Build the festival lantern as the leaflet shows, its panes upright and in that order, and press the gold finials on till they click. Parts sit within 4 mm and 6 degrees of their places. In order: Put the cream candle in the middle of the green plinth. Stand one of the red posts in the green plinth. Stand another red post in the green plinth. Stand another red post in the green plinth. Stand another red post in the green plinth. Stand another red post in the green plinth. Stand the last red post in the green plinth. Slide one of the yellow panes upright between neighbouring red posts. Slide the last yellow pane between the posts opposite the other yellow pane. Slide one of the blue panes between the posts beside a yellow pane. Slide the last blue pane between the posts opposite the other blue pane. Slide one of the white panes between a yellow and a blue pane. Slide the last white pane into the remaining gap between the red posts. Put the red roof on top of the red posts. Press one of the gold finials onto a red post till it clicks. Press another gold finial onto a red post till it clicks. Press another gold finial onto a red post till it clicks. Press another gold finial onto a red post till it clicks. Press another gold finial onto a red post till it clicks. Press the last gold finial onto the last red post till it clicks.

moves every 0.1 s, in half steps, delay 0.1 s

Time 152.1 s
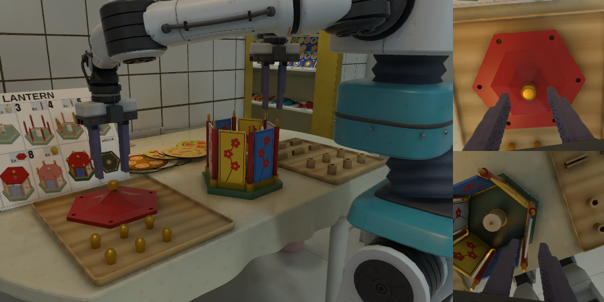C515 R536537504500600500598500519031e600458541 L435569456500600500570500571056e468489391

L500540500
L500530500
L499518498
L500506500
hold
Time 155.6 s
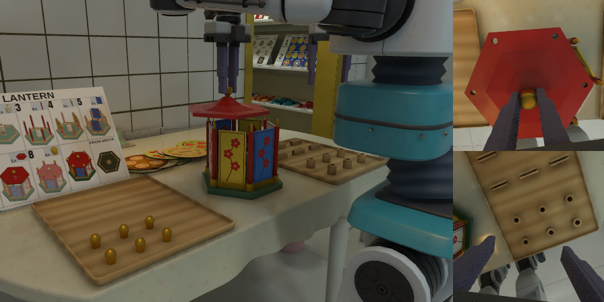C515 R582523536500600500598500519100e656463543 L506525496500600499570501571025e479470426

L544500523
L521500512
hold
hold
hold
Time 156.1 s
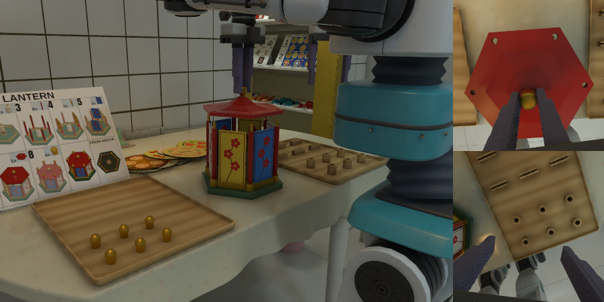C515 R582523536500600500598500519100e656463543 L514526500500600499570500571025e484470433

hold
L502504499
L502508499
L500510500
L500510500
L501510497
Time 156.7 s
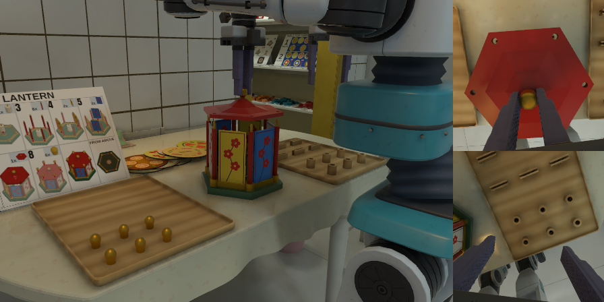C515 R582523536500600500598500519100e656463543 L514527500500600500570500571025e483471433

L499508498
L500508500
L500510500
L500510500
L500510500
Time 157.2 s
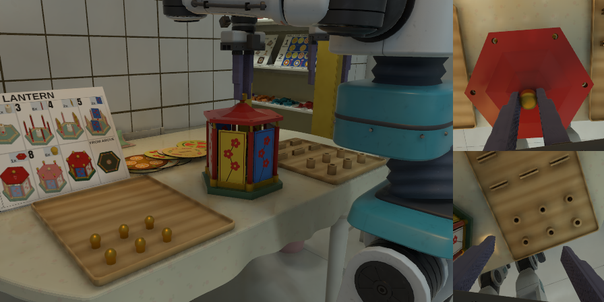C515 R582523536500600500598500519100e656463543 L514530500500600499570500571025e483473433

L500510500
L500510500
L500508500
L500510500
L500508500
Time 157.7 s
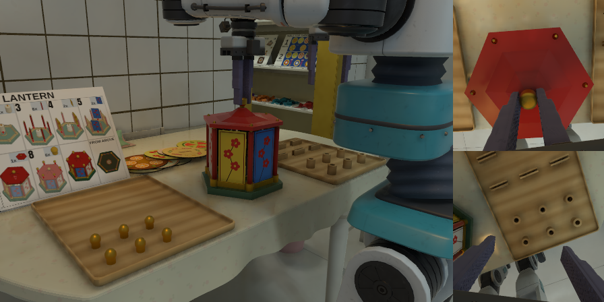C515 R582523536500600500598500519100e656463543 L514534500500600500570500571025e483475433

hold
hold
L502500499500500500531
hold
hold
hold
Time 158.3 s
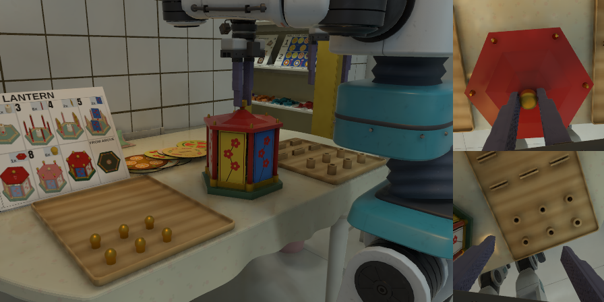C515 R582523536500600500598500519100e656463543 L514534500500600500570500571038e483475433

hold
hold
L498494501
L498480501
L500468500
L502462499
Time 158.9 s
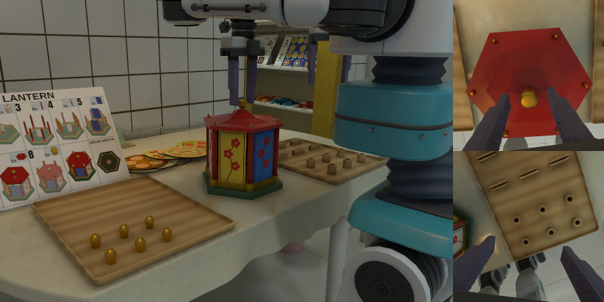C515 R582523536500600500598500519100e656463543 L514533500500600500570500571056e483474433

L495464493500500500480
L485470482
L470484464e473490461
L454502440e458500436
L444518424e453512419
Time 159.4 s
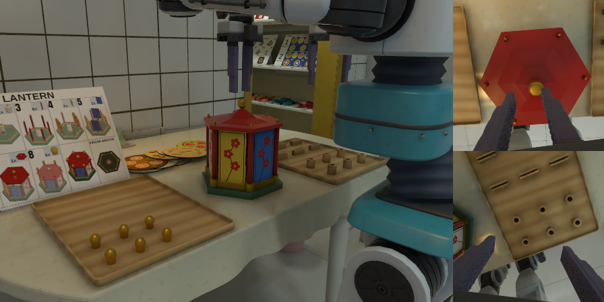C515 R582523536500600500598500519100e657463543 L511524496500600500570500571036e480470429

L441526421500500500500e457520413
L441532421e464518411
Re502500499 L441534421
L439534422
L441536421
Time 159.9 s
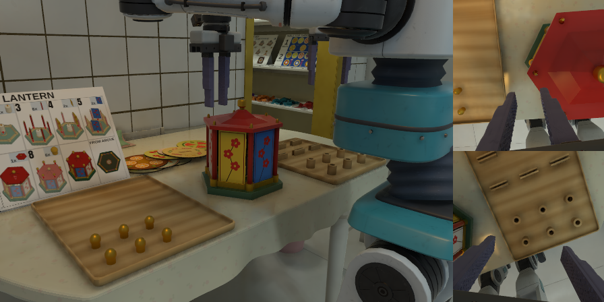C515 R582523536500600500598500519100e657463543 L495532475500600501570500571036e470474404

L442540421
L441540423
L442544425
L443546427
L446552430
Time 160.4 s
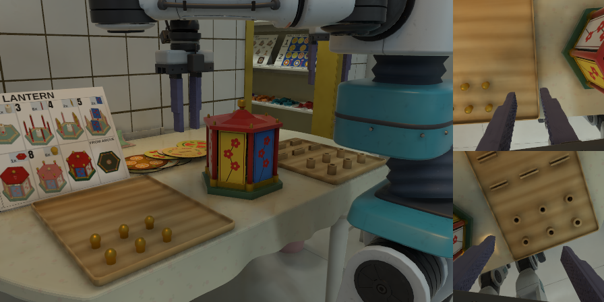C515 R582523536500600500598500519100e657463543 L479543453500600500570500571036e468480378

L448560431
L452568436
L457576445
L465584455
L474588467
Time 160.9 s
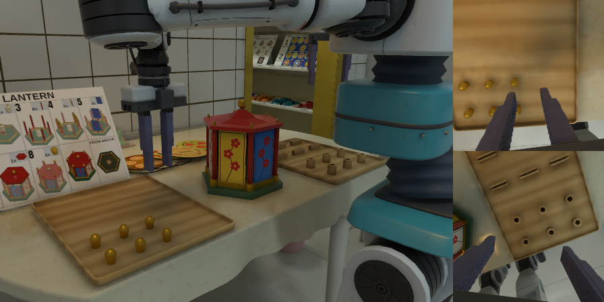C515 R582523536500600500598500519100e657463543 L465560435500600500570500571036e472485361

L484578478
L492560490
L497538499e498506507
L500516500
hold
